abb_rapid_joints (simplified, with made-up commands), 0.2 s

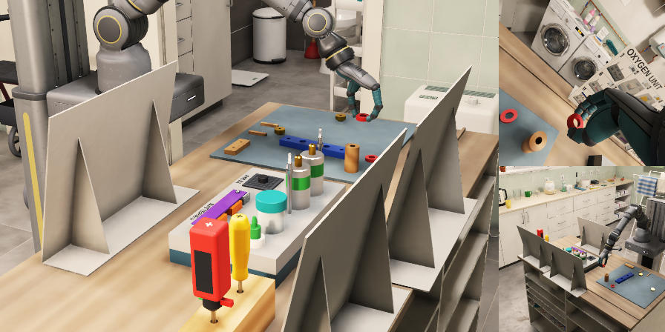R joints -4 43 0 78 -18 24 26, 651 37 153, 0 1 -100, 99 -14 0, 23, tips 13 21 104, 20 56 105, 5 56 105. Torso joints 582. Base. Camera 1119 -1451 689, -41 82 -39, 90 44 -1
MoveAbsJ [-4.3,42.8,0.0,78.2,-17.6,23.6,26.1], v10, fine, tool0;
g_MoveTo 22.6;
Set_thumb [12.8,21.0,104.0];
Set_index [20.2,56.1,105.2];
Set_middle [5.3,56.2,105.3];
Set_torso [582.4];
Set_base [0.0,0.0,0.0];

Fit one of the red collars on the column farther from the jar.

MoveAbsJ [1.0,39.3,-1.0,78.7,-15.8,26.9,24.8], v300, fine, tool0;
g_MoveTo 7.8;
Set_thumb [13.7,36.2,99.6];
Set_index [18.9,48.1,103.1];
Set_middle [5.2,49.0,102.9];
Set_base [0.0,0.1,0.0];
